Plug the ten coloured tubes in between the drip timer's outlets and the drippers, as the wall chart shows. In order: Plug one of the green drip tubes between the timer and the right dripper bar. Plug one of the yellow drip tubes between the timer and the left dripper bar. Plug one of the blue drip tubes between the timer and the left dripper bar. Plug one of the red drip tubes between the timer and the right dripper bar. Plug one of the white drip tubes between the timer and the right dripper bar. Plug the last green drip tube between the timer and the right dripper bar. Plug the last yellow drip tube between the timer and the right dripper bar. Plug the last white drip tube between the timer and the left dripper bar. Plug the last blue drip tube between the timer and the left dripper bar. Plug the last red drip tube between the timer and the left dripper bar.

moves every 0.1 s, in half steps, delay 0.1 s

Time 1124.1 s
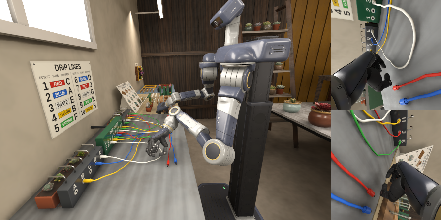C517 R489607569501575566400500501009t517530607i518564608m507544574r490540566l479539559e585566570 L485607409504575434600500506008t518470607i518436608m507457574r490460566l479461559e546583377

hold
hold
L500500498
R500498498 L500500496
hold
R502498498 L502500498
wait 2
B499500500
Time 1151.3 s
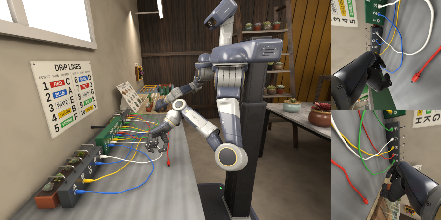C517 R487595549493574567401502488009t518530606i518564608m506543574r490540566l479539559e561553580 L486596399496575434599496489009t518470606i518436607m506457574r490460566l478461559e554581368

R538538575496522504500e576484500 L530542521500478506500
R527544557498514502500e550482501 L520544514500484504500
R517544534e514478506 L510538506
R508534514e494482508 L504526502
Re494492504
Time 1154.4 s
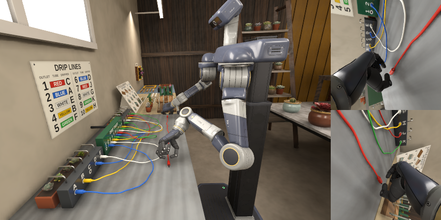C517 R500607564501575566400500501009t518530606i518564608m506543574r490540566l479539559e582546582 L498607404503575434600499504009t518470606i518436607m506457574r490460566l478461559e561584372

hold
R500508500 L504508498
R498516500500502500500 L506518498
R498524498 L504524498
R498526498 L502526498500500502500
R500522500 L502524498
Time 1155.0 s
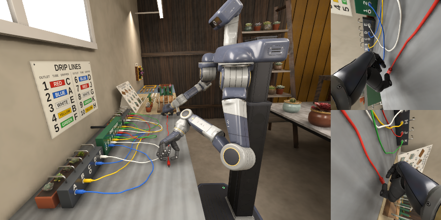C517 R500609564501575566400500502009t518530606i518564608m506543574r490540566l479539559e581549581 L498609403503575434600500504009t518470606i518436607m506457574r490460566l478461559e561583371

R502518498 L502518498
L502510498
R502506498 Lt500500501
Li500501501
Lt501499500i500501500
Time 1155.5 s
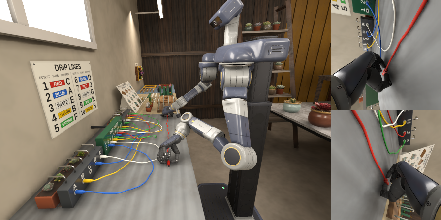C517 R499613564501575566400499502009t517530606i518564607m506543574r490540566l479539559e581550580 L498613403502576435600501504008t517470606i518436607m506457574r490460566l478461559e561582369

Rt500503501i500496501 Lt501496499i500504499m500500498r500500498l501500498
Rt500504501 Lt501492497i501508497m500500497r500500497
Ri501495500 L502506500t502490496i502510496m500500497l501500497
R504508500t501503500i501495500 Lt501492497m500500497r500500497
Ri501494500 Lt501493498i501507498m500500497r500500497l501500497
Rt501502500 Lt501493498i501508498m500500497
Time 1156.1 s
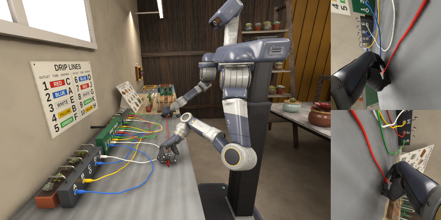C517 R499613564500575566400499502004t517534607i518562608m506543574r490540566l479539559e581550580 L498614403502576435600501504001t517464604i519439605m506457570r490460562l479461556e561582369

Rt501502500i501495500 Lt501492497m500500497r500500497l500500498
Rt501499499i501498499 Li502509497m500500497l500500498
Rt501504497i501494497m500500498r500501498l500500498
Rt502508495i502490495m500500497r500500497 Lt502491496i502510496m500499497r499499498l500499498
Rt502509495i502489495m500500497r500500497l501500497
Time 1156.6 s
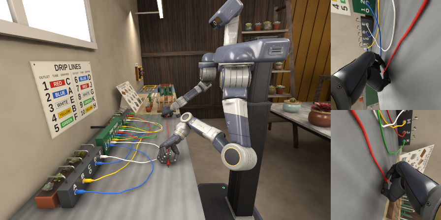C517 R499613565501575566400499502001t517535605i518560607m506543573r490540565l479539558e581550580 L498614403502576435600501504001t517464605i519439606m506457565r491460559l479461553e561582369

Rt501509496m500500497r500500497
Rm500500497r500500497l501501498 Lm500499499r500499499l500499499
R504506498m500500497r500500497l500500498
R504504498m500500497r500500497l500500498 L502504500
R504500496 L502498500r500499499l500499500
R504492496t501510495m501500497r500501497l500501498 L504492502
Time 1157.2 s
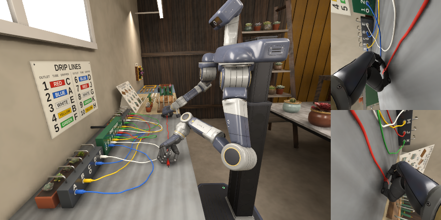C517 R499613564501576566400499502001t518535606i519559607m506543567r490540560l479539554e581550580 L498613403502576435600501504001t518464605i519440606m506455563r490458557l478459551e561583369

R504482496 L504484502
R504474498t501508496i501490496m500500497l500501498 L502476502t500494497i500507497r500499499
R504474496t501505497i501494497m500501498r499501498 L502474502t500497498i500504498
R502476496t501504498i501495498l500501499 L502476502
R500484498m500501499r500501499 L502484500
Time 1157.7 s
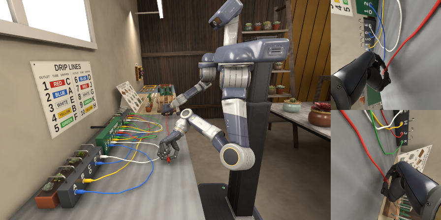C517 R499608564501576565400500502001t518535606i519558608m507544563r490541556l479541551e581549581 L499608404502576435600500504001t518464605i518440607m506455563r490457556l478458551e560583371

Rt500504498m500501499r500502499 Lt500496498i501505498
hold
hold
R482484488500498500500t501507496i501493496m500500501 L490492498500502498500t500493497i501507497r500500501
R461470475502494498500t501509495i501491495 L478484498500506496500t501491496i502508496
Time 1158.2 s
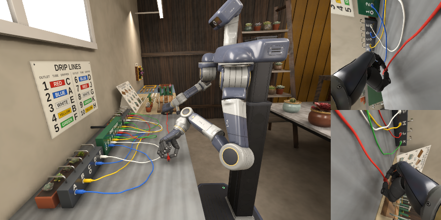C517 R499607563501575566400500502002t518535606i519558608m507545562r490543556l478542551e581548581 L498607404502575434600500503002t518465605i518440607m506455563r490457556l478458551e560584371

R443466457502486492500t501510495i501490495e422504504 L468480499500514492500i502509496r499500500
R431466445504478490500e404496502 L462478497500524486500e492504508
R427468435506474488500m500500499e394494494 L458478493498528484500t501490495i501510494
R431472429506472488500t501512494i502488494e396492486 L456478493498530484500t501488494i501512493
R432478425508470488500t501511494i502489494e400490480 L454480493496530486500t502486492i502514491
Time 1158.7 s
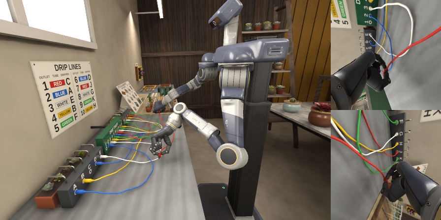C517 R483599552497574567401508487002t518535606i518558608m507545563r490543556l478542551e560548581 L489602403499575434599490488001t518464606i519441608m506455563r489457556l478458551e558585374

R436482421508468490500t502513493i503487493e405488474 L454482493496532486500t502483490i503515490
R444486417508468490500t502516491i503486491e409486468 L454484493496534486500t503481489i504517489
R450488413508468490500t502518489i503484489e415486462 L454486493496534488500t502480487i504519487
R456490409508466490500t502519488i503482488e421486458 L454488493496534492500
R464492407506466492500t503521487i503480486e429486455 L456488491496536494500
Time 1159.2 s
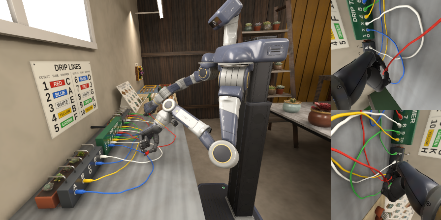C517 R464594528483569570412522457002t517535606i520558608m507545562r490543556l478542551e533545573 L474597402488572432587474457001t518464606i519441608m506455563r489457556l478458551e548579369

R468494407506466494500 L456490489496536494500t503480487
R470494405506464494500 L456490489498536496500
R474494405506464494500 L458490487500536500500
R476494404506464496500e449486445 L458490483500536502500
R480496404504466496500e453484445 L458492481502536504500
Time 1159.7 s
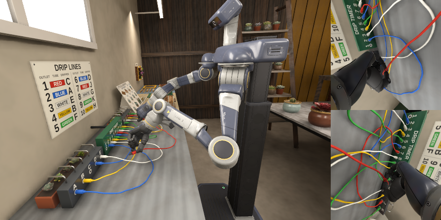C517 R455593504467567567430530435002t517535606i519558609m507545562r490543556l478542551e516542560 L462594399470571437568470434001t517464606i519441608m506455563r489457556l478458551e544572361

R480498404502466498500e461488449 L460492479506536506500
R482496404500464498500e467492449 L463494475508536506500
R484496404500466498500e471494451 L465494471510536506500
R484498404498466498500e473494449 L467494467512534506500
R484500404496466498500e475494444 L469496465514534506500
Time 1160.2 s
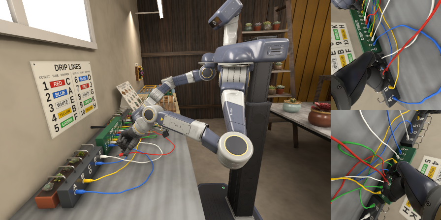C517 R448592474447566553459535416002t517535606i519558609m507545562r490543556l478542551e505539545 L448593393446572457540477411001t518464606i519441608m506455563r489457556l478458551e548565352

R482500404496468500500e479494446 L469500465514534506500
R482500404496470500500 L467502465516532506500
R482500404496470498500 L467508469516532504500
R480502404496472496500 L465514475516530504500t502484490i503516489m500500499l500500499
R478506404494474496500 L468524487516528504500t502488494i502512493m500499498r500499498l500499499
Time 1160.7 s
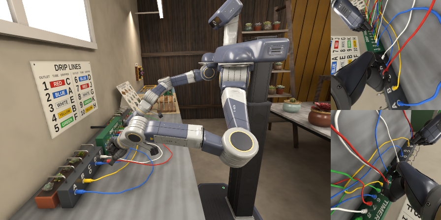C517 R442593446436568534485533407002t517535606i519558609m507545562r490543556l478542551e499537528 L439594384434574486512492401001t518464606i519441608m506455563r489457556l478458551e548560349

R474512411494478498500e492500424 L470534497514524502500t501491496i501509495m500499499r500499499
R467532435496486500500e499506430 L472536503508514502500
R459548463 L474532505t501491495l501501500
R462548487 L480524504
R468536501 L486516502
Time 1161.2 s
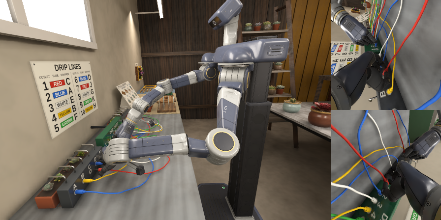C517 R433601427433570524499531405002t517535606i519558609m507545562r490543556l478542551e498539509 L430603383432574502498501400002t518464606i518441608m506454562r490456555l478458550e538562355

R482520506 L494508502
Rt504519488i504482487
Rt503515492i502485490l500501499
Rt503510494i502490493m500501499r500501499
Rt501510495i502491494
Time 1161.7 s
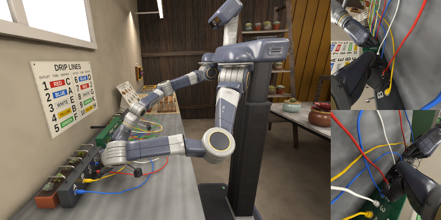C517 R429605427433570524499531405002t518535607i519558608m507545562r490543555l478542551e499541505 L428605383432574501499501400002t518464606i518441608m506454562r490456555l478458550e536562356

R502500502
Rm500499501r500500501
hold
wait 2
R504498504
R504498506 L502496504
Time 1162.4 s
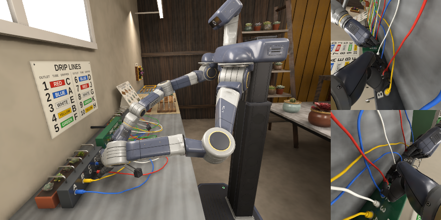C517 R429605427433570524498531405002t519535607i519558608m507545563r490544556l478543550e499541505 L428605383432574501499500400002t518464606i518441608m506454562r490456555l478458550e536562356

hold
R504498502
hold
hold
R494498500502500496500 L494498504498502492500
R486498500502498492500 L486498506498504486500
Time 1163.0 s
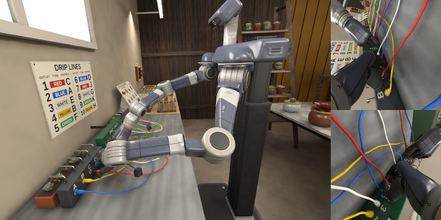C517 R429605428433570524498531405002t519535607i519558608m507545563r490544556l478543550e499541506 L428605383432574501499500400002t518464606i518441608m506454562r490456555l478458550e536562356

R484498500500498494500 L484496506500502490500
R488498502498500498500 L488496504500500496500
R492496502 L492496502
R494496502 L494496502
R492496502 L492498500
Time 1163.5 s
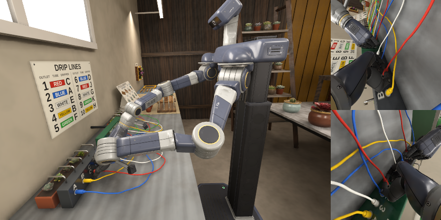C517 R425605427436573524500531405002t519535607i519558608m507545563r490544556l478543550e499541502 L425605384438578502497500400002t518464606i518441608m506454562r490456555l478458550e529558357

R490498504 L488498502
R490498504 L488496502t500489494i502510495m500501501r500500501
R488498506t500511494i501490494l500499501 L486496502t500487493i502512494l500500501
Rt500514493i502488493 Lt500485491i503513492
Rt500516491i503486492 Lt500483490i503515491
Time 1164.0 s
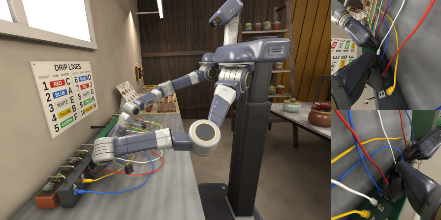C517 R423605427436573523500531405002t519534607i519558607m507545563r490544556l478542550e500541500 L422605384438578502497500400001t519464606i518441607m506455562r490456556l478458550e526556359

Rt501517490i503484490 Lt501481488i504517490
Rt501519488i501483488l501500500 Lt501479487i504518489
Rt502521486i504481487
R498498504t501517490i503485491 Lt500484490i503514492
R502498502t500506497i500494497l499500500 L500498500t500494497i501505498
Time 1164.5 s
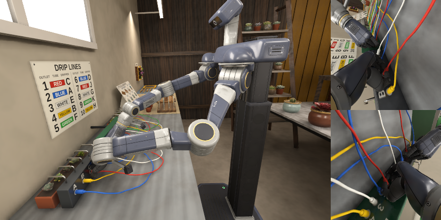C517 R423605428435573523500531405002t519535607i519558608m507545563r490544556l478542551e500541499 L422605384438578502497500400001t519464606i518441607m506455563r490456556l478458551e525556359

R504498500t500499500i500501500 L502498500t500501500i500499500
Rt500497500i499502500 Lt500503500i500498500
R504498502t500496500i500504500 Lt500504501i499496500
R508498502t500496500i499504500l501500500 L506498502500500502500t500504502
R514498502500500502500i500504500m500499503r500499502l501499502 L512498502500500504500t500502500m500501502r500501502l500500501
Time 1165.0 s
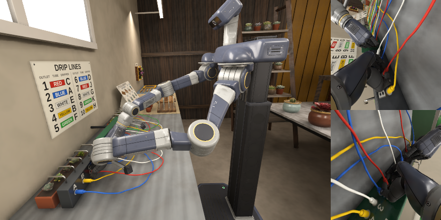C517 R423605427435573524500531405006t519532607i518560608m507545563r490544556l477542551e500541500 L422605384438578502497500400005t519467606i518439607m506455563r490456556l478458551e526557359

R522500502500500504500t499499500m500499507r500498505 L522500504500498508500t499502499m500501506r500502504l501502503
R526502503500502504500i500501500m500498507r500499503l501498506e496496516 L526498505500498510500i500499501r500502506l501503504e536518487
R518502504m500500506r500498505l500500504 L518498504t499501500m500500506l501501504
R508498502500500502500m500500505r500500503l500500502 L508498502500500502500m500500506r500499503l501500503
Rr499500503l500500502 Lt499500500r500500502
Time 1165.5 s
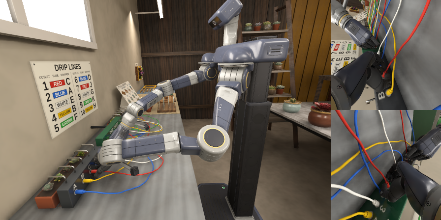C517 R427605427434571524499531405009t518530607i518564608m507543570r490542561l478540556e499540503 L426605384433575501498500400008t518470606i518436608m506456569r490459562l478461555e533560357

Rr500500502 Lr500500502l500500502
Rr500500502 Lm500500501
Rl501500501 Lm500500501r500501501l500500502
Rr500499501l501500501 Lr500501501
Rr500499501
Rt499504500i500496500r500499501l500499501 Lt500496500i500505500r500501501
Rt499505500i500495500 Lt500495500
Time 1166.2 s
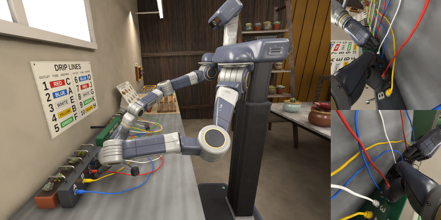C517 R427605427434571524499531405009t518530607i518564608m507543574r490541565l479540559e499540503 L426605384433574501498500400008t518470606i518436608m506456574r490459565l478461559e533560357

R504498502t500505500i501495500 L504500502i501506500
Ri501495500 Li501506500
Ri500495500 L502498502t500499500i501506500
R502496504t500501500i500495500 L500494502t500499500i501506499
Rt500502500i501495500 L500492502t500498500
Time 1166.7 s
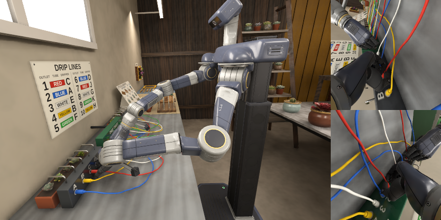C517 R427605427433571524499531405000t518536607i519556608m507543574r490540566l478539559e499540503 L426605384433574501498500400000t518465606i519445609m506456574r490460566l478461559e533560357

R496496502t500503500i500499500 L496494502t500499499
R492498504t500502498i500497498 L492496502t500494497i501507496m500500498r500499498l501500499
R488498506t500508495i501492495m500500498r500500498l501501498 L488498502t501490494i502511493m500500497r500500497l501500497
R486498506t501512493i503487492m500500497r500500497 L486498500500498502500t501488493i502512492m500500497r500500497
R482498506t501513493m500500497r500500497l501501497 L482496500t501488494m500500497r500500497l501500497
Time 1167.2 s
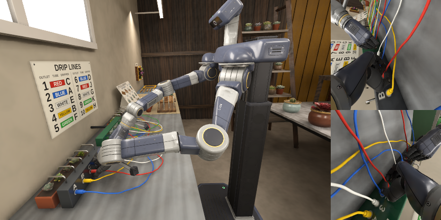C517 R426605427434571524499531405000t518535606i519555608m507543573r490540565l479539558e499541503 L425605384434575501498500400000t518465606i519447608m506456572r490460564l479460557e532560357

R480498508m500500497r500500497 L480496498m500500497r500500497
R478498510m500500497r500500497l500500498 L478496498m500500497r500500497l500500498
R476498510498502502500m500500497r500500497l500500498 L474496497
R474498510 L474494496m500500497r500499497l500500498
Rm500500497r500501497l500501498
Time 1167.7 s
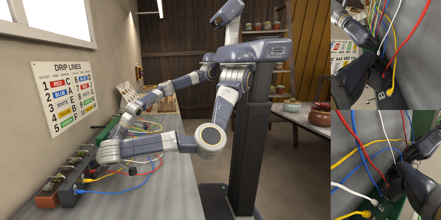C517 R425605427434571523499530405000t520535607i519554607m507543568r490540560l479540555e499541501 L423605384433575502498500400000t520464605i520447607m506456568r490460560l479460554e529559358

R492500508 L492494496498498502500i502511494m500500497r500499498l500499498
R500500506m500500497r500501498l500501498 L500496498
R502500506 L500496498m500499498r500499498
Rm500501498r499501498l500501498
Lm500499499r499499499l500499499
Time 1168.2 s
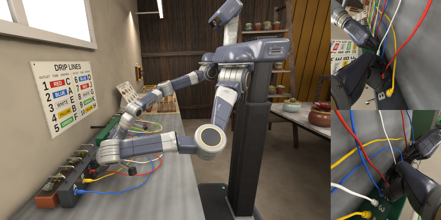C517 R425605427433571523499530405000t520535607i519554608m507544564r490541557l478541552e499541502 L424605385433574501498500400000t519464605i519447607m506456564r490459557l478459552e530560358

hold
Rm500501500r500501500
R500498504t499509495i502493496m500500502r500500501l500499501
R502498502t498501498i500502499m499499507r500499506l501499503
Rt498495501i499509500m499499507l501497506
Rt498493501i498510500m500500506r500499504l501498507
R504498500t498492502m500500502r500498504
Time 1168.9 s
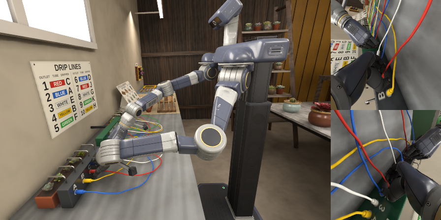C517 R425605427433571524498530405000t519535606i519557607m506544569r490541561l479540554e499541502 L424605385433574501498500400000t519464606i519447608m506455563r490458556l478458551e531560358

R506498502t499497499m500500502l500500502
R512500504t500500499m500500503r500500502l500500501
R514500506r500501501
Ri500499500r500501501
hold
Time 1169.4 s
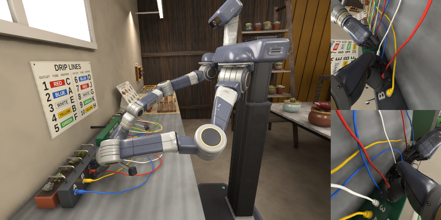C517 R426605427433571524498530405010t517529607i518565608m506544573r490540565l478539559e499541504 L424605384433574501498500400000t519464606i519447608m506455563r490458556l478458551e531560358

Rr500500501
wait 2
Lt500490495i502510494r500499500
Lt499496498i500502498m500501504r500500503l501501503
Lt499503502i499493500m500503506r500502508l501502507
L500496500t498506501i498489500m500501509l500502505
Lt499507501i499489500r500501503
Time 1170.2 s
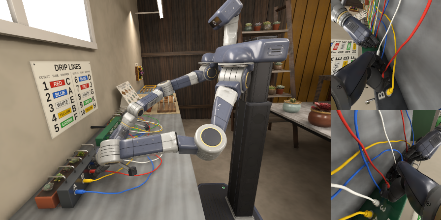C517 R427605428433571524498530405010t517529607i518564608m506544574r490540566l478539559e499541504 L424605384433574501498500400000t519464605i519445607m506457567r490459560l479460554e531560358

Lt499505500i499494500m500499504r500500502l500500502
R504498502 Lt500502500i500499500m500500502r500500502
hold
Lt500499500r500500502l501500501
hold
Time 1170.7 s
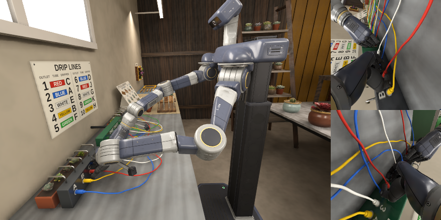C517 R427605428433571524498530405010t517529607i518564608m506544574r490540566l478539559e499541504 L423605384433574501499500400010t517471606i518435607m507457574r490460565l478461559e531560358

R510490506 L506492502
R522474514 L514480502
R537462529498500500500 L526470499
R549458551494502500500e494486586 L540462495500498500500e534496475
R553462567484504500500e506496608 L548462495500496500500e543498473
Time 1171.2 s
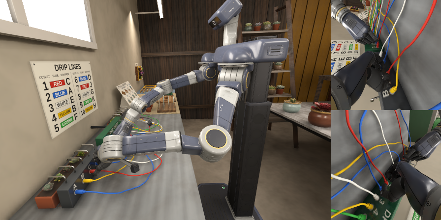C517 R432600432433571523498529404010t517529607i518564608m506544574r490540566l478539559e498540511 L427601384433574500499500400009t517470606i518435607m507457574r490460566l479461559e534560356

R551470573472506501500 L550468493500494500500e546502479
R549476571466508501500 L548474493500492498500e546504483
R547478571464508501500 L548476491500490498500e544506485
R550478575464510503500 L550476489500490500500e550506487
R554478581466512503500 L556474489500488500500e554506489
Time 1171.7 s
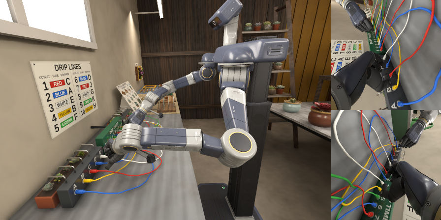C517 R446592450433574506492501400010t517529607i518564608m506544574r490540566l478539559e506545542 L440593381433574495506499400009t517470606i518435607m507457574r490460566l479461559e547561350

R556478585472512503500 L560476489500488498500e558506491
R556480589482514502500 L562476487502488498500e558506493
R556482589496514500500 L562478485500486498500e560504497
R556482589508514496500 L562480485500486498500e560504501
R554484587514514494500 L560480487500488500500e558506503
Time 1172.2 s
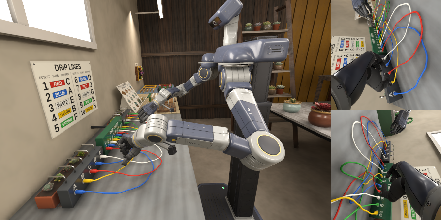C517 R459586471432573501481483403010t517529607i518564608m506544574r490540566l478539559e532557566 L455587377435575488518499402009t517470606i518435607m507457574r490460566l479461559e564563348

R552486585518512492500 L560480487500490500500e556506505
R546488577520510492500 L552484487500492498500e548502507
R535490561516508494500 L540488489500494498500e536500507
R523496538510506496500 L526492493500496498500
R510500518 L512496498
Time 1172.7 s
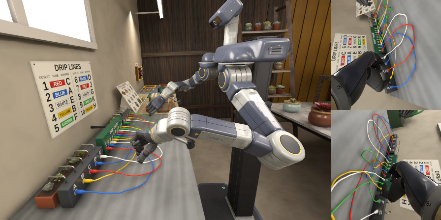C517 R472582493437575518470499404010t517529607i518564608m506544574r490540566l478539559e545549578 L470582373437575482527499404009t517470606i518435607m507457574r490460566l479461559e579564349

R502500504502500498500 L502498500500500500500
hold
hold
hold
hold
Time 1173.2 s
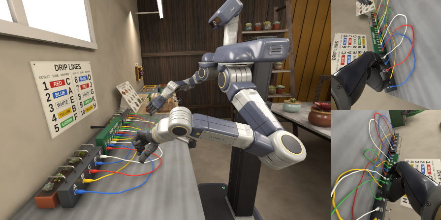C517 R473582494438576520470500405010t517529607i518564608m506544574r490540566l478539559e546547578 L470582373437575482527499404009t517470606i518435607m507457574r490460566l479461559e580564350

hold
hold
hold
hold
hold
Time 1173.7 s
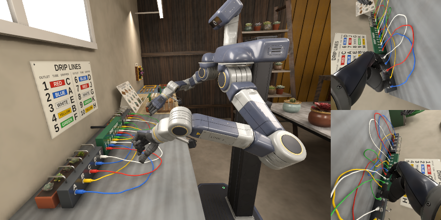C517 R473582494438576520470500405010t517529607i518564608m506544574r490540566l478539559e546547578 L470582373437575482527499404009t517470606i518435607m507457574r490460566l479461559e580564350

done
